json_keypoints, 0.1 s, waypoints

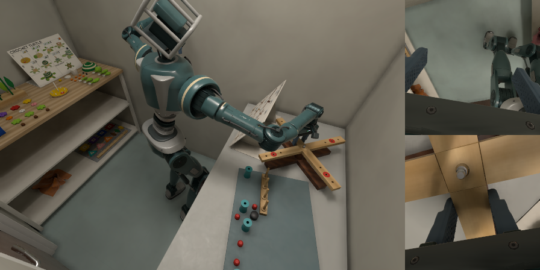R 472 -508 92, 0 0 -100, -92 39 0, 39. L 284 362 351, 1 1 -100, -1 -100 -1, 110. Base. Camera -358 -762 865, 43 56 -71, 79 -61 0
{"right": {"points": [471.5, -508.1, 212.4, 499.3, -519.3, 92.5, 444.5, -496.3, 92.3]}, "left": {"points": [283.3, 361.4, 470.9, 283.7, 297.0, 350.6, 284.7, 427.0, 351.3]}, "base": [0.0, 0.0, 0.000]}

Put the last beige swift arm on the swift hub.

{"right": {"points": [472.5, -507.4, 212.2, 506.2, -521.5, 92.2, 438.7, -492.5, 92.3]}, "left": {"points": [284.9, 361.4, 471.5, 285.2, 296.5, 351.5, 285.1, 426.5, 351.6]}}
